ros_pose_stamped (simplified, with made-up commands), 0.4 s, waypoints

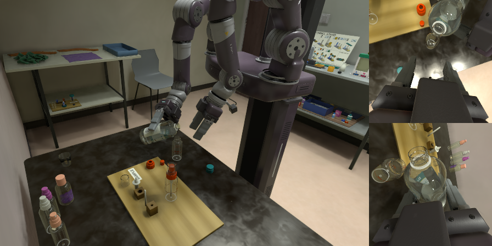R 446 54 101, 65 55 -52, 58 8 81, 62. L 322 114 118, 44 -13 -89, -27 -96 0, 62. Base. Camera 673 730 537, -39 -79 -48, -91 42 4
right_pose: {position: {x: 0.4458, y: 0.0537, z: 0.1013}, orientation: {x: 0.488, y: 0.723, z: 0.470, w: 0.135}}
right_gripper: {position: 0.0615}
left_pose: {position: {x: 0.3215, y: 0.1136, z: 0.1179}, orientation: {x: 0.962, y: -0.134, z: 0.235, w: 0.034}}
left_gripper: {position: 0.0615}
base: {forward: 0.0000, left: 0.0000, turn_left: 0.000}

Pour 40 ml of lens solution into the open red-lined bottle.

right_pose: {position: {x: 0.4384, y: 0.0586, z: 0.1111}, orientation: {x: 0.472, y: 0.727, z: 0.471, w: 0.163}}
right_gripper: {position: 0.0540}
left_pose: {position: {x: 0.3215, y: 0.1135, z: 0.1180}, orientation: {x: 0.962, y: -0.134, z: 0.235, w: 0.034}}
base: {forward: 0.0000, left: 0.0002, turn_left: 0.000}
